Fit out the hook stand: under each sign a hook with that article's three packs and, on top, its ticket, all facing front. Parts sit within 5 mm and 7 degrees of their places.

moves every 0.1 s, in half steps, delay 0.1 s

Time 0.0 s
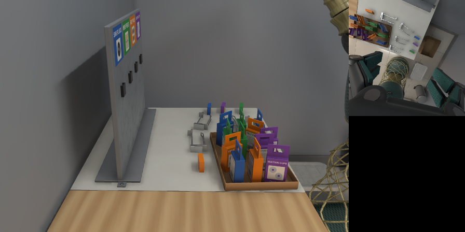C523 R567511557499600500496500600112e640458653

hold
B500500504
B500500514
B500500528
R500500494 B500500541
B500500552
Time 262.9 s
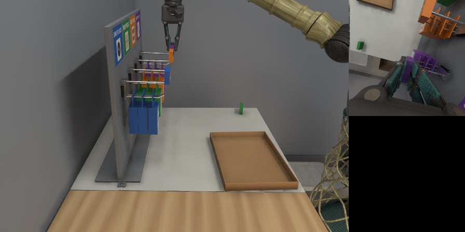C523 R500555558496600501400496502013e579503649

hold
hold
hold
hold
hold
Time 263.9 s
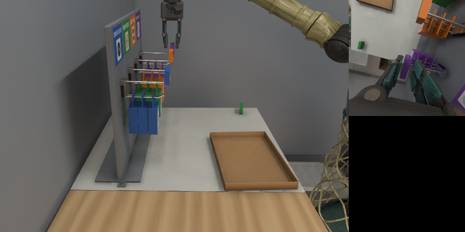C523 R500550559496600501400496502029e581500648

R524458503500502500500
R544496508e513510531
R566534514500504500500e515530552
R581558518500506497500e517542564
R593568517500506497500
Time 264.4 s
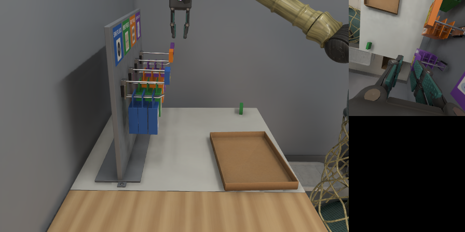C523 R511547561496600501400496504029e585504658

R596572517500506497500
R597574519500506497500
R598572517498508496500e511580562
R597572519498508496500e505600559
R596574520500506497500e508598553
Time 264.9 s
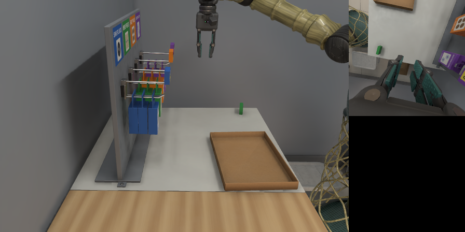C523 R538567565497600501401497511029e589523675

R594572519500506497500e510598548
R596572517500506497500e513594542
R596576517500506497500
R590578518500506497500
R573584515498506496500
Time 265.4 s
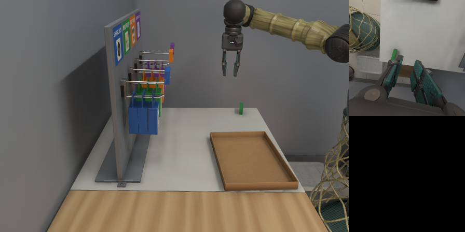C523 R563588570498600500401498516029e594548687

R553588511
R531582504
R513570501
R504550498
R503532500
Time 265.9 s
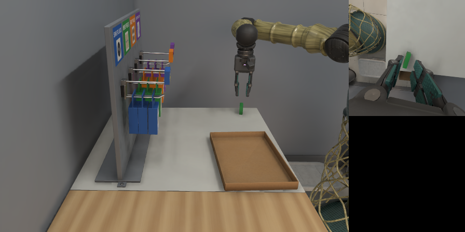C523 R573609572500600500402500518029e597559690

R500514500
R501504499
hold
hold
hold
R499514501
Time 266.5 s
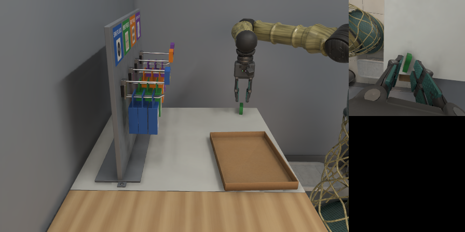C523 R573612572500600499402500518029e597559690

R499530501
R499536501
R500536500
R501534499
R501530499
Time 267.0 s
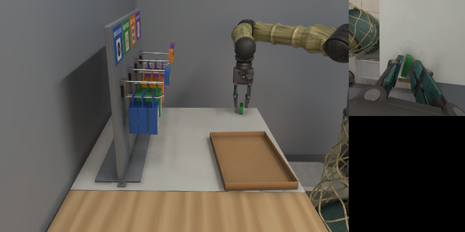C523 R573621572500600499402500518029e597561690

R500516500
hold
hold
R501500499500500500479
R501500499
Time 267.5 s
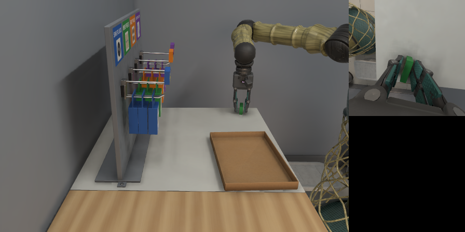C523 R573624572500600499402500518029e597561690

hold
hold
hold
R501498499500500500494
hold
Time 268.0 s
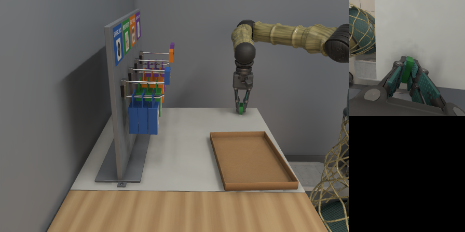C523 R573624572500600499402500518013e597561690

hold
R500500500
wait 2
R500478497
R495454490
R479438470
R460434446501498501500
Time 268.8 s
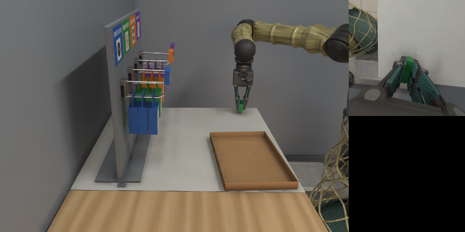C523 R572617571500600499402500518013e595554688

R448436430501496501500
R443436423500496500500e451384420
R439436422499496501500
R434434418499496501500
R433430414499496501500
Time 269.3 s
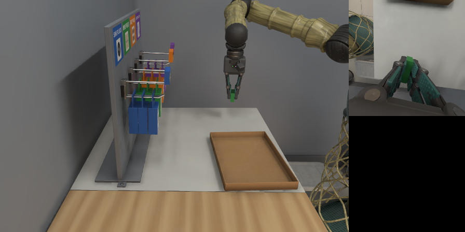C523 R558602554500600500401500515013e583528670

R436432413499496501500e469430409
R437432415497496503500e472444412
R434434415497496503500e476446410
R434434415500496503500e479452407
R434434415500496503500e482458407
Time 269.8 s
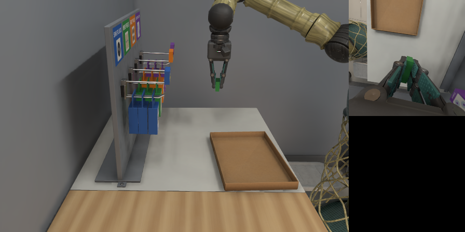C523 R538581528499600500401499511013e573504639

R434432415500496503500e485462407
R434432418499496501500e486468406
R434434418499496501500e488474404
R436434416499496504500e490478401
R437436418e492482400
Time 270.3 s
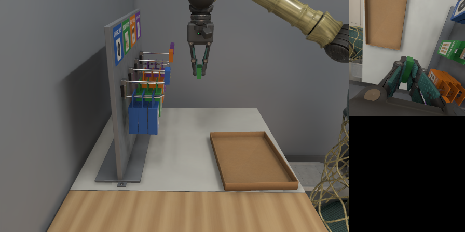C523 R519562505499600500400499507013e569496611

R440438423500498503500e495488403
R445448436500496503500e496494412
R453462448e497500427
R462482470
R470502489
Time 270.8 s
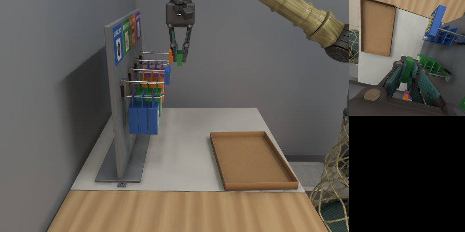C523 R505548487498600500400498504013e568495589

R480508498
hold
hold
hold
R501498501
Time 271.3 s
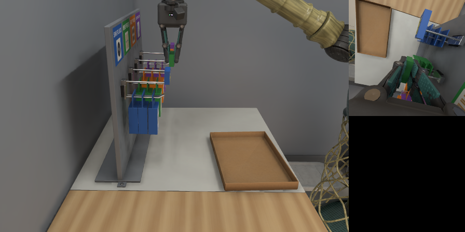C523 R501549486497600500400497505013e567496588

hold
hold
hold
R498498514493496502500
R493500531485494502500
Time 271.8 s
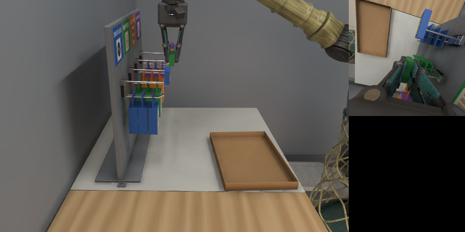C523 R501549486497600499400497504013e567496588

R489502542482494499500
R490508537482498499500
R495512523487500499500
R499510513494500500500
R500506503497500500500
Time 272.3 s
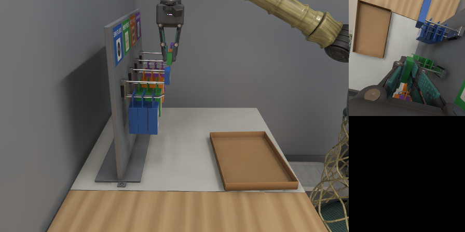C523 R499551495496599485400497502013e566499604

R501506499
R501504496
R501502496503500500500
R500502494507500501500e498502482
R500504494511500502500
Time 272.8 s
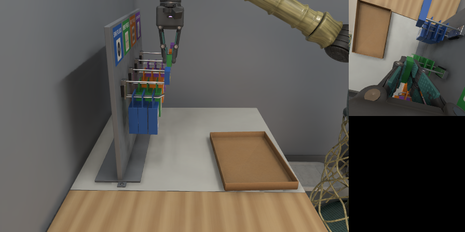C523 R499553495497599486400497502013e566499604

R498508496516500501500
R498508496517500499500
R498510496516500501500
R499510499510502501500
R497508500504500501500
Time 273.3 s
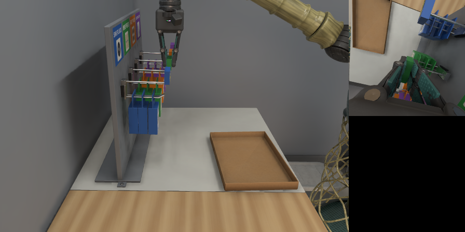C523 R499555494497600499400497502013e566498595

hold
hold
R497502500501500501516
hold
hold
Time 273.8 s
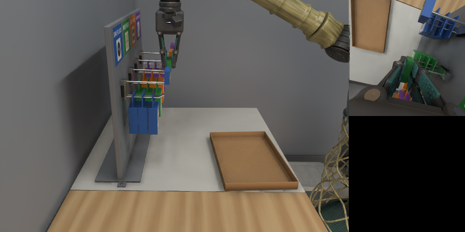C523 R498556494496600501400496501030e566498594

hold
hold
hold
hold
hold
R503480500
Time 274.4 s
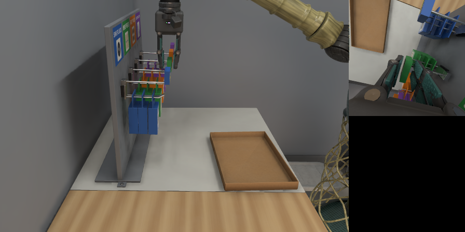C523 R498556494496600501400496501030e566498594

R504458498500500500540
R514440499500500500540e510482501
R530436497500500500540
R559448498500500500540
R588466496500500500540
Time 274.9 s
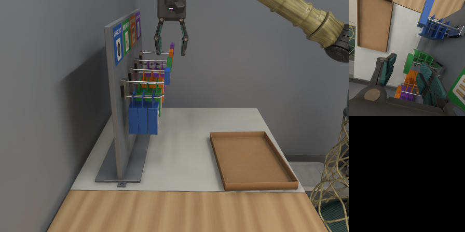C523 R503543494496600500400496501075e570492596

R600472497500500500529e521472539
R599476499e518476536
R583482498e518478528
R569486496e515482519
R551490498
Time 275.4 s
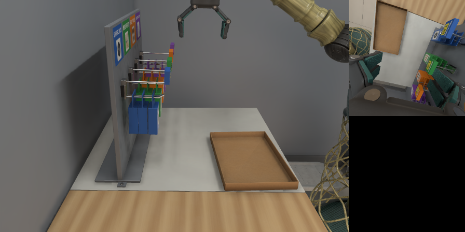C523 R527537493495600500400495501112e575485604

R533492500
R514496499
R504500498
hold
R500500500
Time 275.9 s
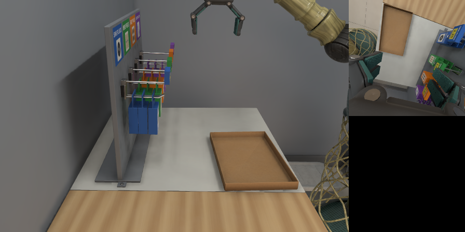C523 R533536492496600500400496501112e576484605

hold
hold
hold
hold
hold
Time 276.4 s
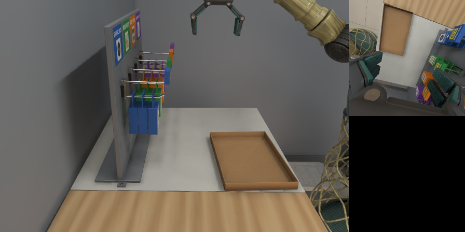C523 R533536493496600500400496501112e576484605

hold
hold
hold
hold
hold
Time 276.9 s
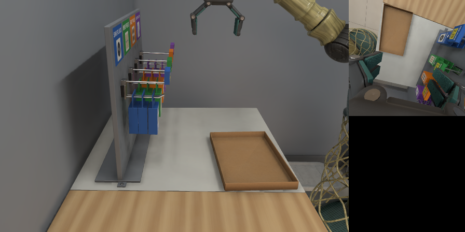C523 R533536493496600500400496501112e576484605

done
